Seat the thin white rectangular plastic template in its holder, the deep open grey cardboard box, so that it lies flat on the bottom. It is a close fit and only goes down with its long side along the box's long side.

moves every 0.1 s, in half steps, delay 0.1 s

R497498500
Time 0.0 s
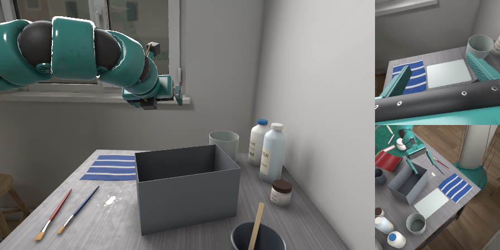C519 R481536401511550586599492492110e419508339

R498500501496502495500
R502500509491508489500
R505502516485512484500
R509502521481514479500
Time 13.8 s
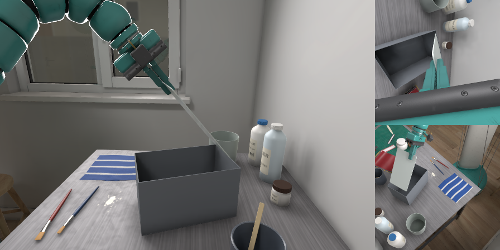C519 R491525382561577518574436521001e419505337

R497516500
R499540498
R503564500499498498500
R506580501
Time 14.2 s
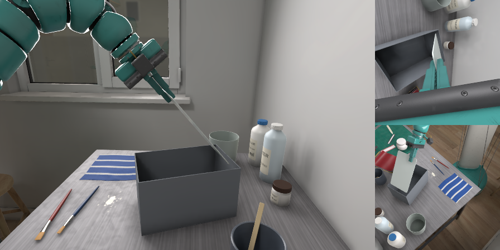C519 R491531382562577518574436521001e417508337

R504592502500500500500e480572513
R507590502e483580521
R505594503e482578522
R504586502
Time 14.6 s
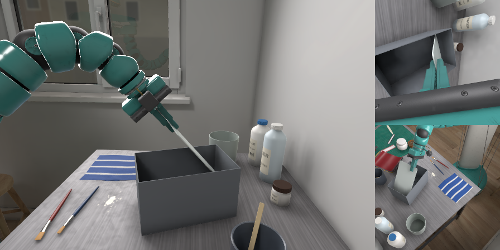C519 R494551383561577519574436521001e414522340

R500560500
R500528500
R501514502
R500514500500500500540
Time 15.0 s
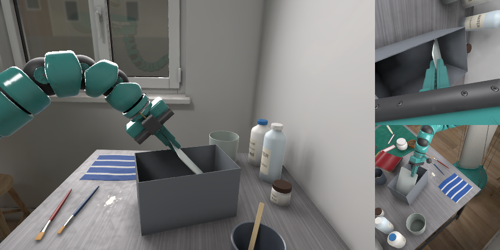C519 R495563383561577519574436521001e411531343

R499508498500500500540
R497502500500500500540
R497498500500500500540
R497498500499500498540
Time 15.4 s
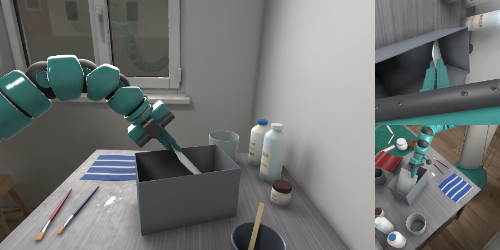C519 R495565383561577519574436521009e411532343

R497498500499500498540
R497498500500500500539
hold
hold
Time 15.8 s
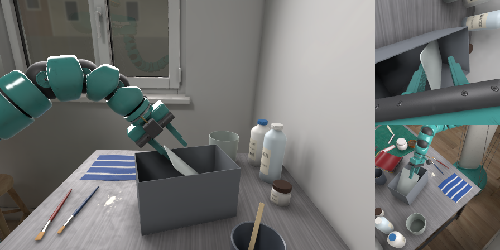C519 R495565383561577518574436522041e410533343

hold
hold
hold
R496500501500500503500
R490516497495502514500
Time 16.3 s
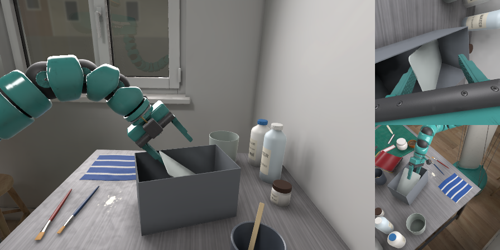C519 R495565383561577518574436522080e410532343

R483532495491502527500
R479538496490500533500
R478540494489500534500
R478540494489500534500
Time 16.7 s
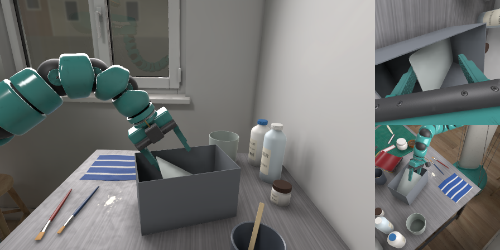C519 R492571382547587514584450524080e415532347

R479542496489500534500
R479544496487500535500e539486546
R482542496487500533500
R481542495487500533500
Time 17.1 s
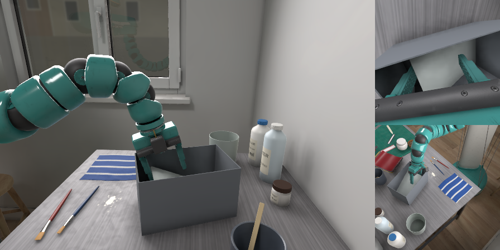C519 R488581381523597507593476527080e423530356

R481544495489500534500
R482544496489500529500e533488571
R480546498492500522500e526490566
R483542498494500512500e509498547
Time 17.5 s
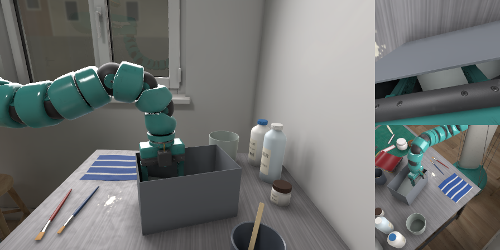C519 R484592380498600500596501528080e431528369

R489536499e498508524
R492520496e498510507
Re496504501
R496498498
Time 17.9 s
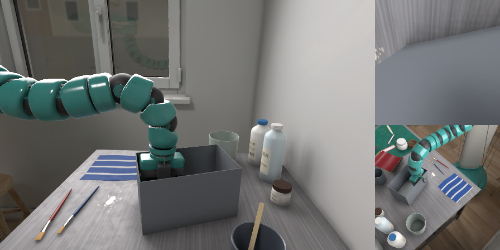C519 R482600379492600498596508527080e432529375

hold
R496498501
hold
hold
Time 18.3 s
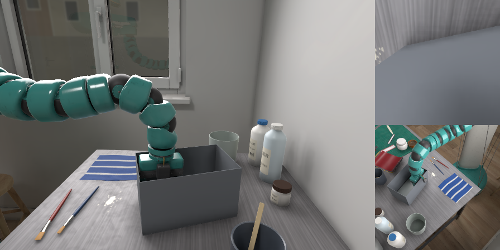C519 R482600379493600498596507527080e432529374

hold
hold
hold
R499496498
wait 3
R497474500
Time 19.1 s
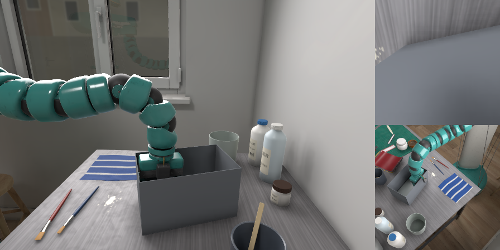C519 R482600379493600498596507527080e432529374

R497448500500500497500
R508430501503502490500
R519422505504502482500e494482457
R521422504505500473500
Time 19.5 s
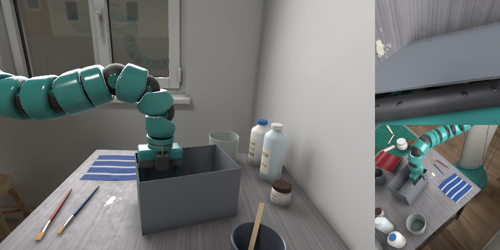C519 R483591379496600498596504527080e431525370

R517428502505500468500
R508430504504500466500
R502428503504500466500
R497430502504500466500
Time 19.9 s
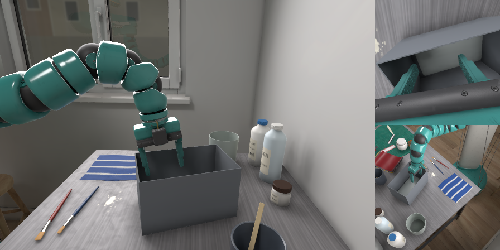C519 R487575380519598500594481527080e425522358

R497428500504500466517
R497428500504500466500
R498430501504500466530e476514466
R498440501505500471500e480520478
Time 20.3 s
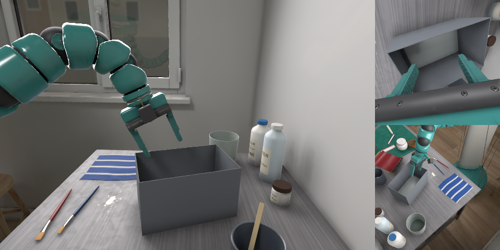C519 R486559380543590501587458527083e417517346

R501452502506500478500
R498474501
R499490498500500497500
hold
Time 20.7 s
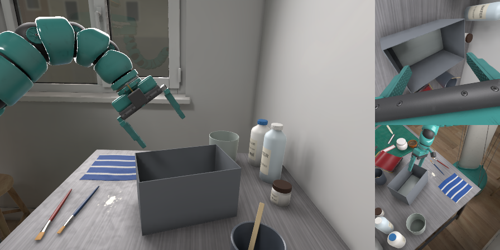C519 R486550380557582503579444525110e414518343

hold
hold
hold
hold
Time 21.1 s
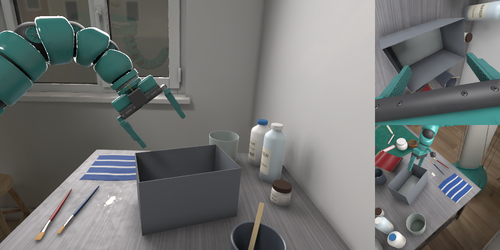C519 R486550380557582503579444526110e414518343

hold
hold
hold
hold
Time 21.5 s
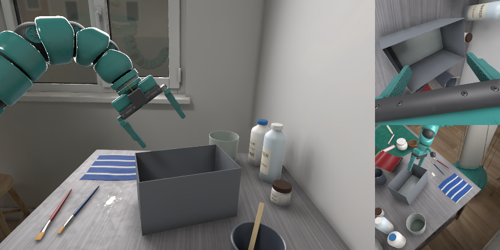C519 R486550380557582503579444526110e414518343

done
